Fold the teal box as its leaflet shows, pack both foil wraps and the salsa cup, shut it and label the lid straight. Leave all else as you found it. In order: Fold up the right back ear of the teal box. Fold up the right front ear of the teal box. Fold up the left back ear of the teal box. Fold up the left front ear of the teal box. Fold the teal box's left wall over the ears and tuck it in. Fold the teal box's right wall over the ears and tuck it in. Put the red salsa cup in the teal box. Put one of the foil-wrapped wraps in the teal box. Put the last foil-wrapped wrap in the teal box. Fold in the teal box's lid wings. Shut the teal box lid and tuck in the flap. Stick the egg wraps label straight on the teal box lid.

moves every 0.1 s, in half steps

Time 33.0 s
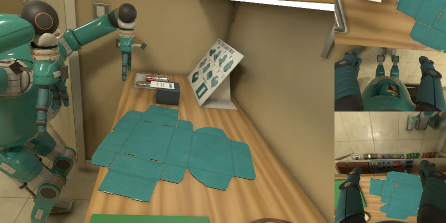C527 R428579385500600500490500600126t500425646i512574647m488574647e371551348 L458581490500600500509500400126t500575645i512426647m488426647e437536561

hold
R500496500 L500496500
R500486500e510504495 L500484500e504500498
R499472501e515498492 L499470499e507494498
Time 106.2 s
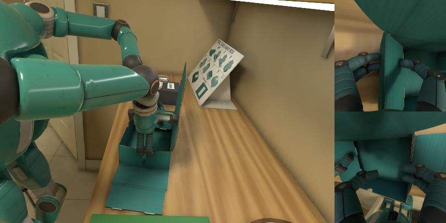C527 R492598393509592537495538407047t500467630i512531631m488532630e445530311 L502607435555578471491472405038t500528628i512474629m488473630e447544521

L504504501503492500500
Rm500501501 L504508501504496498500t500497500m500502500
L507508501508498497500i500501500m500502500
L507510501510498495500
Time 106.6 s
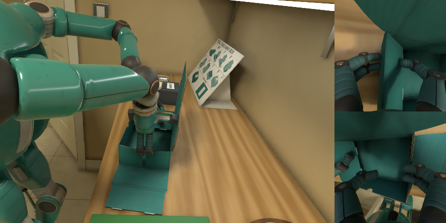C527 R492598393509592537495538407047t500467630i512531631m488532630e445530311 L503607435557578476493476403036t500528628i512475630m488474630e448544519

Ri500507503 L507510501510498495500
Rm500500501 L507510501510500495500
L507508501510500495500t500497500i500501500m500502500
L506508503510498495500
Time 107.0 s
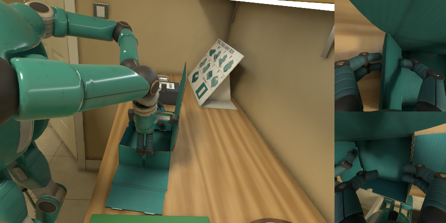C527 R492598393509592537495538407046t500467630i512531631m488531631e445530311 L504609435560578482493483402034t500526629i512476630m488475630e450545516

L504510504510498495500i500501500
L503510503511500497500t500497500i500502500m500502500
L503508503511500497500t500496500i500503500m500502500
L501508501511500497500t500496499m500503500
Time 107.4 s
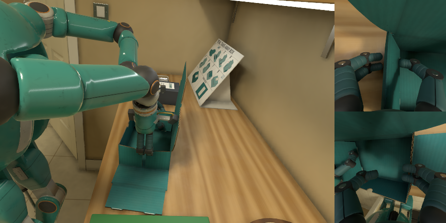C527 R492598393509592537495538407046t500467630i512531630m488531631e445530311 L504610436563577488493491401030t500524629i512478629m488478630e451546514

L503508503511500497500t500495498i500503499m500503499
L503510506508500497500t500495498i500503499m500503499
Rm500502501 Lt500494499i500504499m500503499
Lt500494499m500503500
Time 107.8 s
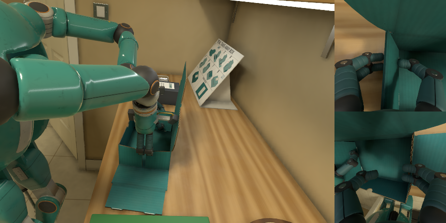C527 R492598393509592537495538407046t500467630i512531630m488531631e445530311 L504610436565576491492495400025t500522628i512481629m488480629e452546512

R503502500500500500500 L503502500500500500500t500493498i500503499m500504499
Lt500492498i500504499m500504499
Li500505499m500505498
R500504500i500503501m500499499 Lt500492497i500506499m500506498
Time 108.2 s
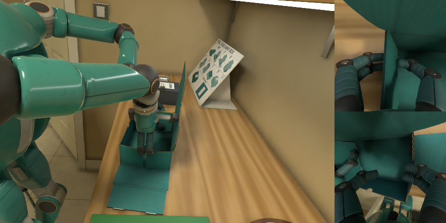C527 R493598393510593536495537407049t500467630i512535632m488532632e445530311 L504610436565576491492495400022t500520629i512482629m488481629e452546512

Ri500502501 Lt500491496i500506498m500507498
Ri500500501 Li500507498m500508498
R500508500503500503500 L500502500t500490495i500508497
R496516499504500504500i500498500 L499506501501500501500t500489495m500509497
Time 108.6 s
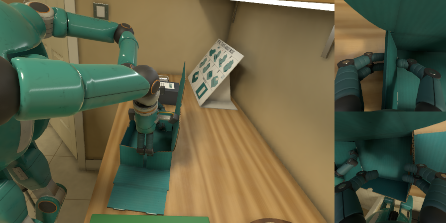C527 R493598393509592537495538408048t500468630i512534632m488531630e445530311 L505610436565576491492495400020t500519629i512483629m488483630e452546512

R494522497506500505500 L497508503504498501500
Ri500499500 L499510504t500488494i500509497m500509497
Ri500501500 L500510506504500498500t500487493i500509497m500509496
Rm500504503 L499512507504500498500
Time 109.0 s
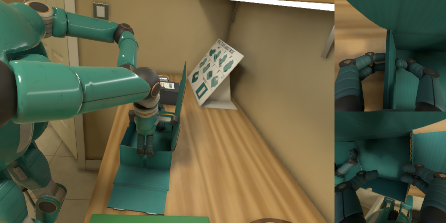C527 R493598392508592538495539408044t500467630i512530631m488528628e445531310 L505611437565575494492498400014t500517629i512486629m488485629e452546511

L500510506506500500500t500487492i500509497m500509496
Rm500506504 Lt500487492i500509497m500509497
Rm500507504
Ri500503501 L499508501t500486491i500509496m500509497
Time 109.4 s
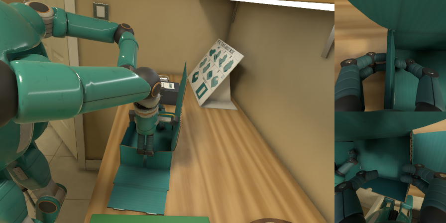C527 R493598392508592538495538408044t500467630i512530630m488527629e445531310 L505611437565576495493500400011t500515629i512487628m488487628e452546511

Rm500508504 Lt500485491i500510496m500510497
Rm500509505
Lt500484490i500511496m500511496
Rm500510505 L499506501500500500500
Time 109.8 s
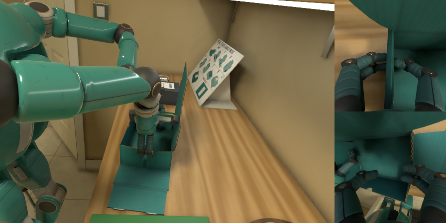C527 R493598392508592538495538408045t500467630i512531630m488528630e445531311 L505611437565576495493500400009t500514629i512488629m488488629e452546511

Rm500510505
Rm500511505
L500506500496500502500
Rm500511504 L500504500487500502500
Ri500501501m500511504 L501502501479500502500
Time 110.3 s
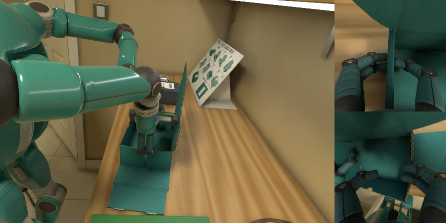C527 R493598392508592538495538408046t500467630i512532631m488529630e445531311 L504611438565576492493496400009t500514629i512488629m488488629e451547513

Rm500511504 L501500501476500502500
L503498500478500504500
Rm500510504 L503496500476498505500t500484488
Ri500499500 L503496500479498502500
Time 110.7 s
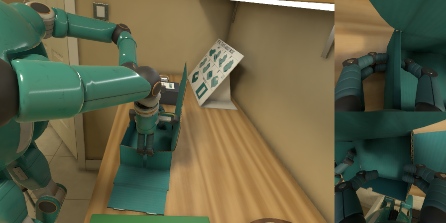C527 R493598392508592538495538408047t500467630i512532631m488531630e445531311 L504611438563575480494480402009t500514630i512490629m488487629e447548519

Rm500510505
L501498499494500500500
hold
R494522500i500499499m500509504
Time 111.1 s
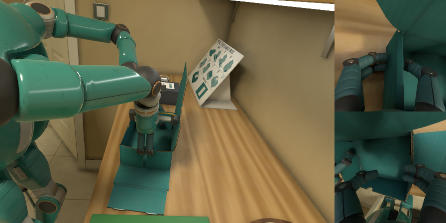C527 R493598392508592538495538408047t500467630i512532631m488532631e445531311 L504611437563574477494475403010t500514630i512490629m488486629e446548520

Rm500508504 L503500500500498497500
L503504497507498493500t500483486i500508497
Rm500507504 L503508497511498488500
L501510499512498487500
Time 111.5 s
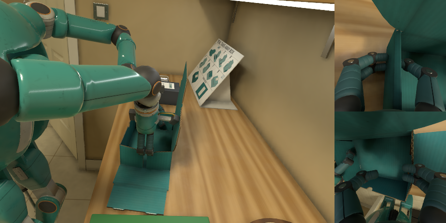C527 R493598392508592538495538408047t500468630i512531631m488532631e445531311 L505611437567572482493482402009t500514630i512489629m488487629e448550518

L500510500514498488500
L500514500514498488500
L500516500515498487500
Rm500507503 L500518497516498485500t500483487i500510496m500512497
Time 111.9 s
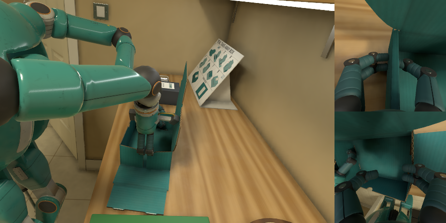C527 R493598392508592538495538408046t500468630i512531630m488531631e445531311 L505611438572568490492493401005t500512629i512491629m488490628e449551515

L498522496515496484500t500490493i500505497m500506498
Lt500499500i500500499m500499500
Lt500501500i500498500m500497500
Lt500503499i500497500m500495500
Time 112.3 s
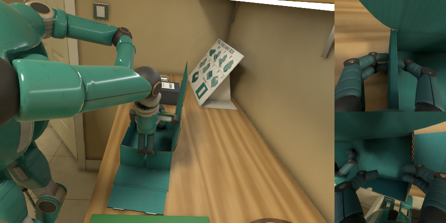C527 R493598392508592538495538408046t500467630i512530630m488531631e445531311 L505611438573568491491497400006t500513630i512490630m488490629e450551514

Lt500503499i500496500m500495500
Ri500501501 Lm500497500
Lt500501499m500500499
Rm500506503 Lm500501500
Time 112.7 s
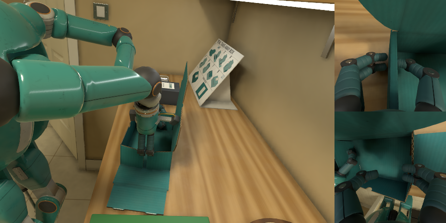C527 R493598392508592538495538408046t500467630i512530630m488532631e445531311 L505611438574567492491497400014t500517629i512487630m488486629e450551514

Ri500502501 Lt500500499
hold
Rm500505503 L498526496507494490500t500504500i500496501m500496501e506520479
L498528496512496490500t500505500
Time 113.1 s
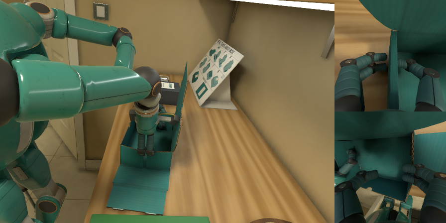C527 R493598392508592538495538408046t500467630i512530630m488532631e445531311 L505611438574567492492498400015t500518629i512486630m488486629e450550513

Ri500503501m500504502 L498530496518496489500i500496500m500495501
L498534496519494491500t500501500i500497500m500497501
Ri500503502 L500534494519494491500t500501501i500496500m500496501
L500534494518494489500
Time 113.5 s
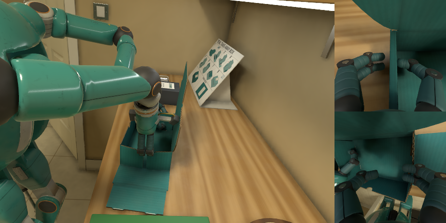C527 R493598392508592538495538408047t500467630i512531630m488532631e445531311 L505611439573568497490506401023t500521629i512482630m488482630e452549511

Rm500503502 L501534493518492487500
L501532493518492487500
L501534493518492487500
L501534493521492486500
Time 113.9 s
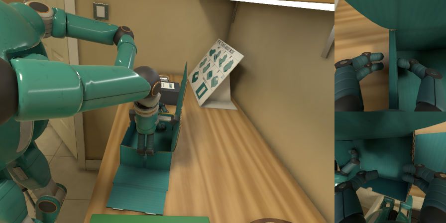C527 R493598393508592538495538408047t500467630i512531631m488532631e445531311 L506611439574568501489513401026t500522630i512479630m488479630e453549509

L500534492518490487500
Rm500502502 L500534492
L501534490512490487500
Rm500502501
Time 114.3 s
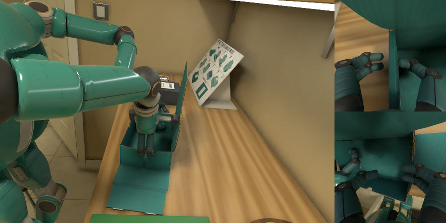C527 R493598393508592538495538408046t500467630i512530631m488531631e445531311 L506611439574567503488518402027t500523630i512479630m488479630e453548508

Lt500499499
Ri500503502 Lt500500499i500499500m500499500
Ri500504502 L500536492
L500538492514488488500
L500538492515490487500
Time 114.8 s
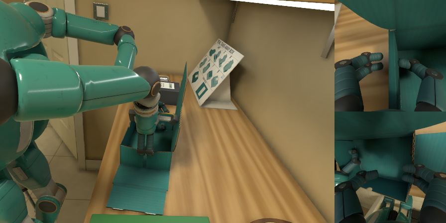C527 R493598393508592538495538408046t500467630i512530631m488531631e445531311 L506611440574567504488519403028t500523629i512478630m488478630e453548508

L500540492515490487500
hold
hold
hold
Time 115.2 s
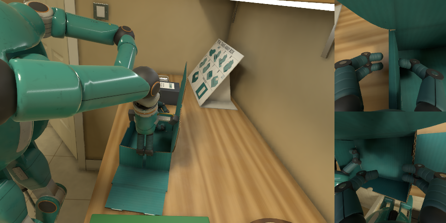C527 R492598392508592538495538408046t500467630i512530631m488531631e445531311 L506611439574567505487520403029t500524629i512478630m488478630e454548507

Ri500505502 L501536493509488490500i500505500m500505500
L500532492505488494500t500499500
L500526492503488494500
L500520489501488496500i500505500m500505500
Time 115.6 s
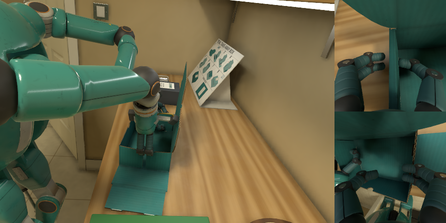C527 R492598393509592538495538408046t500467630i512530631m488531631e445531310 L505611439571570504488517402024t500524630i512483630m488483630e454548507

L501516487501490499500i500505500m500505500
L501510487501490499500i500505500m500505500
Ri500505502 L501506490499492501500i500505500m500505500
L500504492496492504500i500505500m500505500
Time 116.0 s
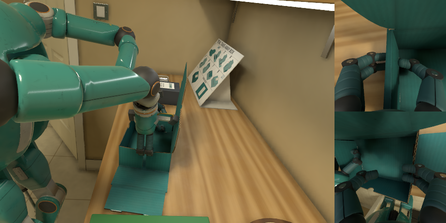C527 R492598392508592538495538408046t500467630i512530631m488531631e445531310 L505611437569572503490514401019t500524630i512488630m488488630e454549506

L501504499486494503500i500505500m500505500
Rm500502501 L501506501475498504500i500500499m500505500
Ri500505502 L500506503469500504500t500494498i500502498m500502498
Ri500505502 L501506501468500506500t500487495i500506496m500506496
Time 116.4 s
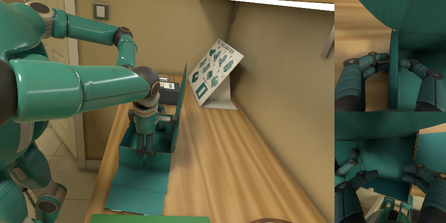C527 R492598392509592538495538408046t500467630i512531631m488531631e445531310 L505611437567574490492494400015t500522629i512490630m488491631e451550512

L500506500466500507500t500482491i500511494m500510493
L500506500469500507500t500484492i500511494m500511493
L499504499480500504500t500487493i500511495m500515492
L499504499
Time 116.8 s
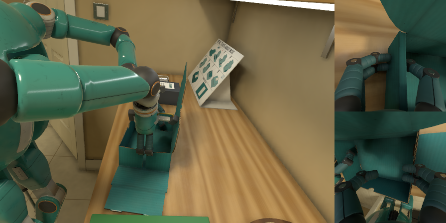C527 R492598392509592538495538408046t500467630i512531631m488531631e445531310 L505611437564573478493477403006t500516628i512495628m488491630e446552520

Lt500486492m500516491
hold
hold
L500508497506500497500
Rm500503501 L498510496511500491500
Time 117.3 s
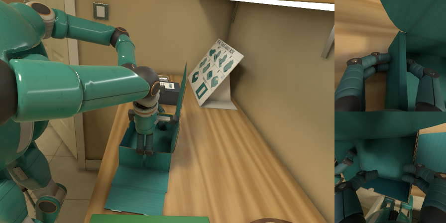C527 R492598392509592538495538408046t500467630i512531630m488531631e445531310 L505611437566572479492479403006t500516629i512495629m488492630e446552519

L500510494512498490500e512508481
L500514494512498490500
L500514494515500489500
L498516493515500489500
